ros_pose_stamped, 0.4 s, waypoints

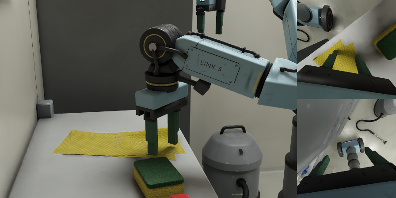R 357 12 1133, 0 0 -100, 0 -100 0, 110. L 149 570 983, -1 -1 -100, 4 100 -1, 56. Camera -294 1190 1314, 59 -76 -29, -79 -61 -1
right_pose: {position: {x: 0.3571, y: 0.0120, z: 1.1331}, orientation: {x: 1.000, y: 0.000, z: 0.000, w: 0.000}}
right_gripper: {position: 0.1100}
left_pose: {position: {x: 0.1494, y: 0.5701, z: 0.9828}, orientation: {x: -0.022, y: -1.000, z: 0.007, w: 0.003}}
left_gripper: {position: 0.0563}

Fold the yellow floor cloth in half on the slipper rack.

right_pose: {position: {x: 0.3567, y: 0.0117, z: 1.1332}, orientation: {x: 1.000, y: 0.000, z: 0.000, w: 0.000}}
left_pose: {position: {x: 0.1124, y: 0.5567, z: 0.9826}, orientation: {x: -0.024, y: -1.000, z: 0.005, w: -0.001}}
left_gripper: {position: 0.0363}
